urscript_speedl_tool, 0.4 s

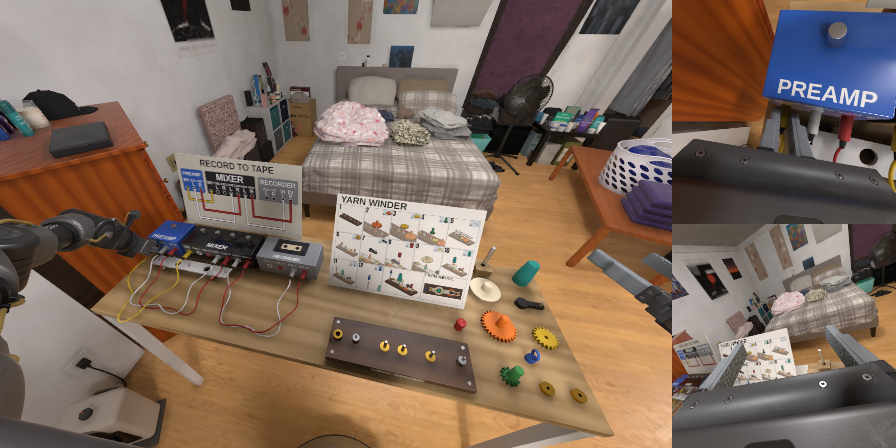R 472 291 243, -11 7 99, 98 18 10, 110. L -662 614 570, -13 84 52, 94 27 -20, 13. Base. Camera 1440, 0 66 75, 100 0 0

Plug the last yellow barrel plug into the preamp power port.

speedl(in_tool([0.000, 0.000, 0.000, 0.00, 0.00, 0.00]), a=5) # right
rq_move(0) # right
speedl(in_tool([-0.021, -0.004, -0.014, -0.01, 0.00, 0.01]), a=5) # left
rq_move(203) # left
set_base([0.001, 0.000, -0.005])
